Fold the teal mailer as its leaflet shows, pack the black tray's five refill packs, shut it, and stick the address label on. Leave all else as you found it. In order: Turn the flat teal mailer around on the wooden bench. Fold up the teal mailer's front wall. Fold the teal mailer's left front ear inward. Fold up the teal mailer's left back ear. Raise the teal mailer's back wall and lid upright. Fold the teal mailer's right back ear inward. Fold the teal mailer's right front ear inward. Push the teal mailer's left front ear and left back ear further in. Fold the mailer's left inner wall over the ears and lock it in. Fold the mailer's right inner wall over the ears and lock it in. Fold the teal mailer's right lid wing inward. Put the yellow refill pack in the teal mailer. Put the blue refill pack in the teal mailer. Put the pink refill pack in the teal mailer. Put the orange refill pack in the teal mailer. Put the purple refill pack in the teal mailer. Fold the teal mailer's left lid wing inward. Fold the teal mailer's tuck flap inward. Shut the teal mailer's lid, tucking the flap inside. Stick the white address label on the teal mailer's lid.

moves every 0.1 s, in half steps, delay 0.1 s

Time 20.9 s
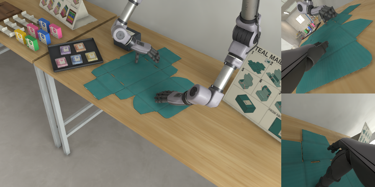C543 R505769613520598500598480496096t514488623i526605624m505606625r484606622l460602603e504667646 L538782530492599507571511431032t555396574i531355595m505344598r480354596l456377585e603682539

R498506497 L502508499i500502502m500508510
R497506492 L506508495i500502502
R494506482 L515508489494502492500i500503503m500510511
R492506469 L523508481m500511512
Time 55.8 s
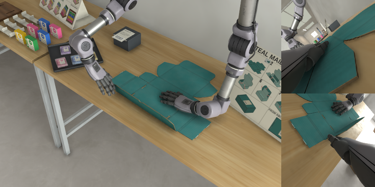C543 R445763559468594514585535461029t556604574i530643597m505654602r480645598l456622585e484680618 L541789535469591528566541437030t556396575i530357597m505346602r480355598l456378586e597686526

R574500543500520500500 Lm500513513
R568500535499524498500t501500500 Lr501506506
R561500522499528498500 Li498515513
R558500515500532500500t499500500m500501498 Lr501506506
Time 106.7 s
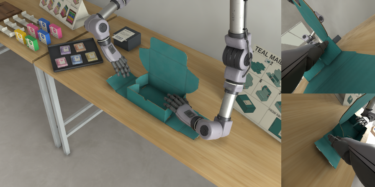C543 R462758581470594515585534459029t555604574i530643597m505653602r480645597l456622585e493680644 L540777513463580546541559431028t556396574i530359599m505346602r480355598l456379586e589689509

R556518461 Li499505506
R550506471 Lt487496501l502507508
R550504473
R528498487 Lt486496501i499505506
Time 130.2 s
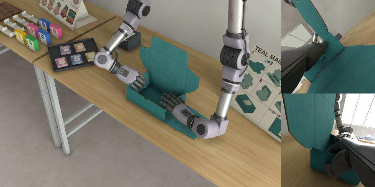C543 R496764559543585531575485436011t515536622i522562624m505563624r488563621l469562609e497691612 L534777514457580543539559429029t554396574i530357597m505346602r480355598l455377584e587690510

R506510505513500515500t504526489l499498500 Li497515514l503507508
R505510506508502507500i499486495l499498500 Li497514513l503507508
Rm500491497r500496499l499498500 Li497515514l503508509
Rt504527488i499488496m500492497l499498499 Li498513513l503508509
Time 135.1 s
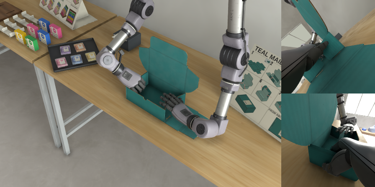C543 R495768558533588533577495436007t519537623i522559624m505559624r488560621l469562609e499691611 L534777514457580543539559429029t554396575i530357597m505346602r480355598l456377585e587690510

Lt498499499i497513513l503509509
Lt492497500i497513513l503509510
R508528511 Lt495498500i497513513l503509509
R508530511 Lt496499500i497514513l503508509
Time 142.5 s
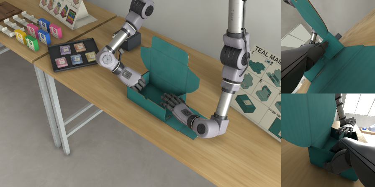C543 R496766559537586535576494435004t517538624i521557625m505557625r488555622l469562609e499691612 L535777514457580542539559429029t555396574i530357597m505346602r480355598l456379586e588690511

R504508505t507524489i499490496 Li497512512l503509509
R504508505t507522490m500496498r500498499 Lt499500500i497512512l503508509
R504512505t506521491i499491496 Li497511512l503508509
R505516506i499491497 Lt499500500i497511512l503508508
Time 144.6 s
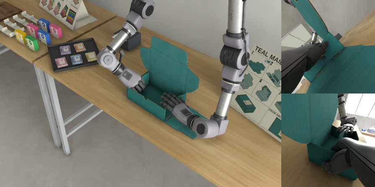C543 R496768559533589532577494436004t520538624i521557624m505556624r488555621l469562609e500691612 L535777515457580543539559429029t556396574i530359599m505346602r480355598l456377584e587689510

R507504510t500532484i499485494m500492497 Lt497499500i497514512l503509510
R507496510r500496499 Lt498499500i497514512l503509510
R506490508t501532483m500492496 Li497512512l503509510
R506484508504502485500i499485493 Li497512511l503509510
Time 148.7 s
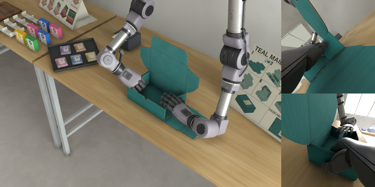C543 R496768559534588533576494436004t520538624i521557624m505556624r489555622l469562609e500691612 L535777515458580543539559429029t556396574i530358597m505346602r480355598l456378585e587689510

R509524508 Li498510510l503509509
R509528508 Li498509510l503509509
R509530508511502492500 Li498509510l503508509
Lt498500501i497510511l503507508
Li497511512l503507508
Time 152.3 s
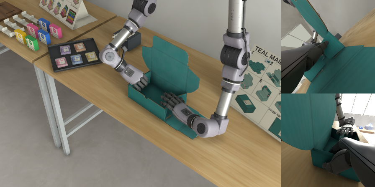C543 R500766563540585534572494431004t519538624i521557625m505557625r488556622l468565609e502690616 L535777515457580542539558429029t555396574i530357597m505346602r480355598l456380587e588689511

R507524510t504515494r500497499 Lt496499500i497513513l503508508
R507526510t497515495i500494498m500497499r500498499 Li497514513l503508508
R508528511 Li497513513l503507508
R508530511 Li497513513l503507508
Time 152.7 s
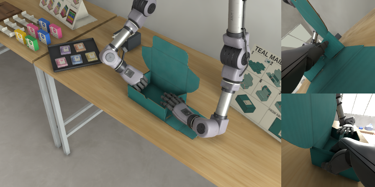C543 R500767562538587532573494431004t520537624i521557624m505556625r488556621l468565609e502690616 L535777515457580542539559429029t555396574i530358597m505346602r480355598l456380587e588689511

R507530512t497515495 Lt495498500i497513513l503508509
Ri500495499 Li497513513l503507509
Li497513513l503507509
Li497513513l503508509
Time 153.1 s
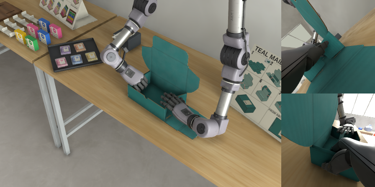C543 R499768562536588530573494432004t520537624i521557625m505556625r488555621l468565609e503690617 L535777515457580542538559428029t555396574i530357597m505346602r480355598l455376583e588689511

Lt496499500i497513513l504510512
R508526514 Li497513513l504511513
R508530514 Li497513512l504512513
R508534514 Li497513513l504512512
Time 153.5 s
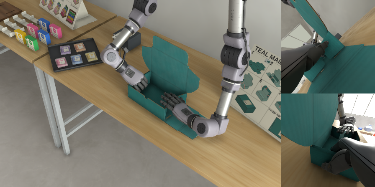C543 R499768562535589530573494432004t519537625i521556625m505556625r488555621l468565609e503690617 L535777515456580542538558428029t556396574i530357597m505346602r480355598l455377584e588689511

R508536514 Li497512512l504511511
R509536516 Lt495498500i497512512l504509509
R509536516 Li497513513l503508508
Li497513513l503508508
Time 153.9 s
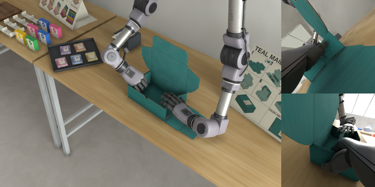C543 R499769562533590529573494432004t519537625i521556625m505556625r489555621l468565609e504690617 L535777515457580542538559429030t555396574i530357597m505346602r480355598l456379586e588689511

Li497513513l503508508
Lt496499500i497513513l503507508
Li497513513l503507508
R510536517 Li497513513l503507508
R510538517 Li497513513l504508509
Lt495498501i497513513l504508509
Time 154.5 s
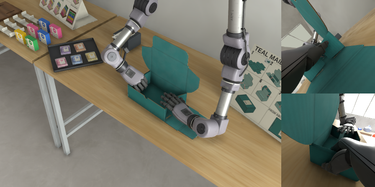C543 R499769562533590528573494432004t519536625i521556625m505556625r489555621l468565609e504690617 L535777515457580542538559429030t556396574i530357596m505346602r480355598l456378585e588689511

R510538517 Lt494498501i497513513l504508509
Lt495499501i497514513l504508509
Ri500496498 Lt496499500i497513513l504508509
R506500505500500500500 L506500505500500500500t497499500i497513513l504509510
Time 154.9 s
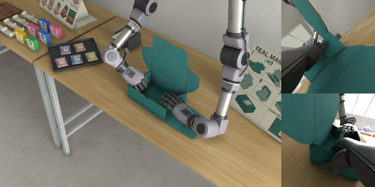C543 R499769562533590528573494432004t519536625i521556625m505556624r489555621l468565609e504690617 L535777515457580543538559429029t555396575i530358597m505346602r480355598l456378585e588689511

Lt496499500i497513513l504509510
L505508506t497499500i497510509l503506507
Lt498499499i498509508l503505505
R499504498 Lt497499499i498506506l503504504
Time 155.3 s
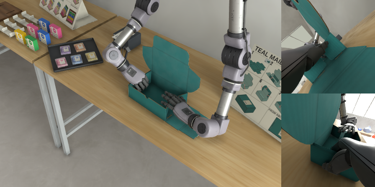C543 R500769562531591527574495433005t518537625i521557625m505556625r488556621l468565609e505690618 L535776515456578544537560429025t554396575i529365605m505346602r480355598l457382591e589690511

Li498505504l502503503
Lt496499500i498505504l502502502
L502518503496500495500t497499500i498504503l502501501
L506532508491500492500t498499500i498502502l502501501
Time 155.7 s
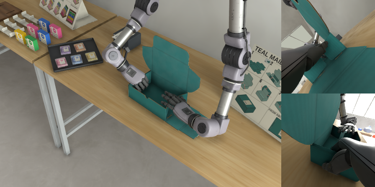C543 R500769562532591528574495433005t518537625i521557625m505556625r488555621l468565609e505689618 L535776515457579543537559429026t552395574i530362603m505346602r480355598l457382590e588690511

Rt501515494r500499500 L508542511488500491500t498499500i498502503l502501501
L511538512491500492500t498499500i498502502l502501502
Li498505505l502503503
Lt503501500i498507509l503505506
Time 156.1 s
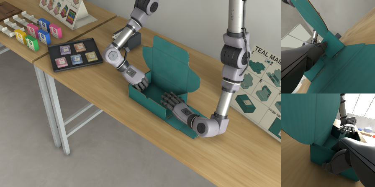C543 R500769562532591527574495433005t518537624i521557625m505556625r488556622l468565609e505689618 L535778515457580542539558428030t551394574i531352591m505346602r480355598l455375582e588689511

Li497508510l503506507
Li497509511l503504506
R500502500504502495500t500512496i500496499r500498499l500501500 Lt503501501i497510512l503505506
R501498502507504492500t499510497i500498499m500498499 Li497511513l503505507
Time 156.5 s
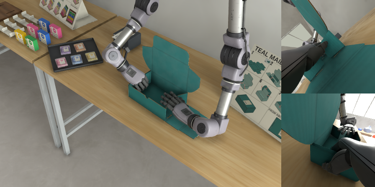C543 R500769562532590528574494433005t518537624i521557625m505556625r488555621l468566609e505689618 L535778516457580542539558429032t555396575i531351590m505346602r480355598l455376582e588690511

R504496505508504491500t499508497m500499499r500499500 Lt503501500i497512514r500500499l503506508
R503492508510504490500t500508498i500499500 Li497513514l503506508
R503490508510504490500t502508498l500501500 Li497513514l503507509
R504492509510506490500t502507498i500499500m500499500 Li497514514r500500501l503507509
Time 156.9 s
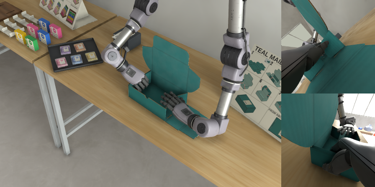C543 R500767563537587532572495431006t516536625i521558625m505557625r488556622l468567609e504690617 L535778516457580542539558429032t557396574i531352591m505346602r480355597l455376582e588690511

R504492509508504491500r500498499 Li497513514r500500501l503507509
R504496509505502494500t502506498 Li497513513l504508510
Li497512512l504509511
L513532511490502493500i497511512l504510511
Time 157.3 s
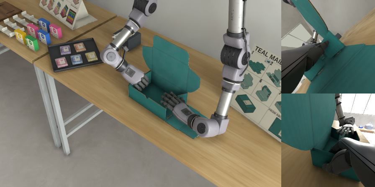C543 R501766563540585534571495430006t516536624i521558625m505557625r488556622l468567609e503690617 L535777515457580542539558429032t557396574i531353592m505346602r480355598l455376583e588690511

Lt499500500i497511511l504510511
Li497511511l504510511
Rt501505499i500499500 Li497510510l504509510
Rt502508498i500498499m500498499 Li497510510l504509510
R505502506t503513496i499495498m500497498r500497499 L511530512i497509509l504509510
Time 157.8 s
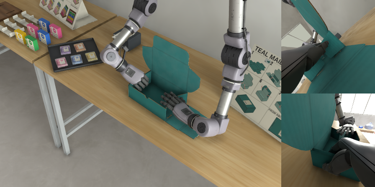C543 R501766563540585534571495430006t516536625i521558625m505557625r488556622l468567609e503690617 L535777515457580541539558428032t556396574i531353592m505346602r480355598l456378585e589690512

R505504506t504515495i499494498m500496498 L511526512i497509509l504509510
R503506508 L511524512i497509509l504509510
R503508508 L511522512t499499500i497508508l504509509
R505512506t503515495r500497498 L511520512i497508508l504508509
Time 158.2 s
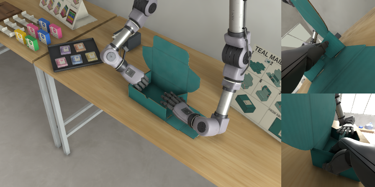C543 R501766563539585534572495430005t518537625i521557625m505557625r488556622l468567609e503690617 L535777515457581541539557428031t556396574i531354594m505346602r480355598l456380587e590689513

R505516506 L511518512i497507507l503507507
R504518509503504498500 Lt499500500i498506506l503506507
R504522509t498515495r500499500 Lt501500500i498505505l503505506
R504526509 Lt499500500i498504503l503505505
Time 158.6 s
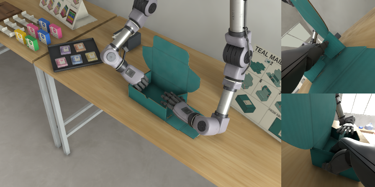C543 R501767563538586533572495431005t519537625i521557625m505556624r488556621l468567609e503690617 L535776515458581540539557427030t556396574i530356596m505346602r480355598l456379587e591689513

R505528511 Li498504503l503505506
R505530511 Lt499500500i498502501l503506507
R505530511 Li498503501l503506506
Lt499499500i498501499l503506506
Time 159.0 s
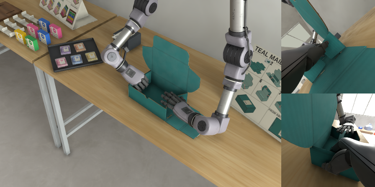C543 R500768563536588531572495431005t519537625i521556625m505556624r488556621l468567609e504690617 L535776515457581540539557427031t556396574i530355596m505346602r480355598l456379587e591689513

R507528512 Lt501500500i498501500l503506506
Lt499499500i498500498l503506506
Li498500498l503506505
Lt501500500i499499496l503506505
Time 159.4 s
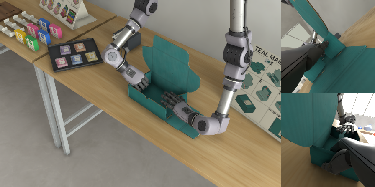C543 R500768562535589530572495431005t519536625i521556625m505556624r488556621l468567609e504690617 L535776515457581540539556427030t555396574i531354594m505346602r480355598l456378586e591689513

L511516512i498499497l503505505
L511510512i499499496l503505504
L510506510i498499496l503504503
L509504508t500500501i499499496l502502501
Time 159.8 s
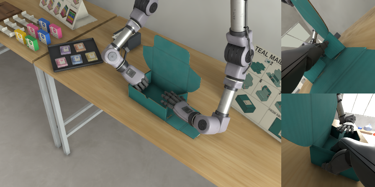C543 R500768562535589530572495431005t519536625i521556625m505556624r488556621l468567609e504690617 L536776516458582539539555427031t556396574i531354594m505346602r480355598l456380589e593689515

L508500507t499500500i499498495l502501500
L506496505t499500500i499498495l502500498
L505494504t498499500i499498494l501498497
L504492502t498499500i499498494l501497495
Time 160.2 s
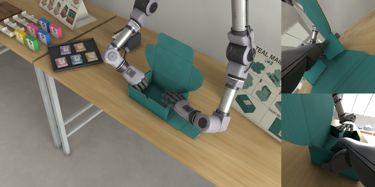C543 R500768563535588531572495431005t518537625i521556625m505556624r488556621l468567609e504690617 L537774516460583539540554426032t556396574i531353593m505346602r480355598l457382591e595689516

Lt499500500i499497493l501495493
R507528510 Lt499500500i499497493l500496494
Li499497493l500497496
Li499501501
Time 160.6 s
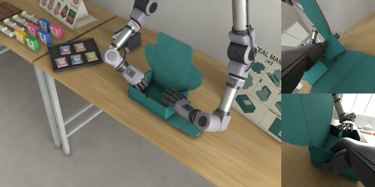C543 R500768563536588530572495431005t518537625i521556625m505556624r488556622l468567609e504690617 L537774516460583539540554426032t555396574i531352590m505346602r480355598l456380588e595689516

Li499503504
Lt499499500i500503504
Li500502503
R507528512 Lt500499500i500502502
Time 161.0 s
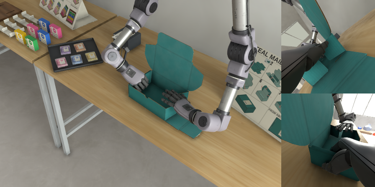C543 R500768562535589530572495431005t518536625i521556625m505556624r488556622l468567609e504690617 L537774516460583539540554426030t555396574i530356597m505346602r480355598l456380588e595689516

R507528512514504485500t498514495i500497498m500498499 Li500500499
R507528512517504483500 Lt501500500
R509528513519504481500i500497499m500498500 Lt498500500i500500499
R509530513519504481500t498513495 Lt499500500
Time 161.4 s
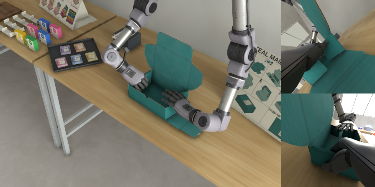C543 R500768563537588531572495431005t518536625i521556624m505556625r488556622l468567609e503690617 L537774516460583539540554426029t555396574i530357596m505346602r480355598l456380588e595689516

R509530513520504480500 Lt496499500
R509532513520504480500t499513496 Lt499500500i500499500
R508532514520504480500 Lt498499500
R508532514m500499499 Lt501500500i500501501
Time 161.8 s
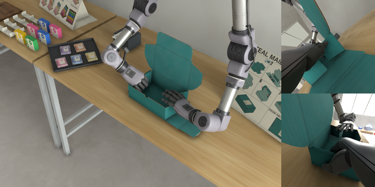C543 R501768563538587532572494431006t517535625i521556624m505555625r489555621l468567609e503690616 L537774516460583539540554426030t553396574i530355595m505346602r480355598l456380588e595688516

R504500502500500500500 Lt499500500i500501501
Lt502501500i500501502
R504508499r500498499
Rm500497498 Lt503501500i500501501
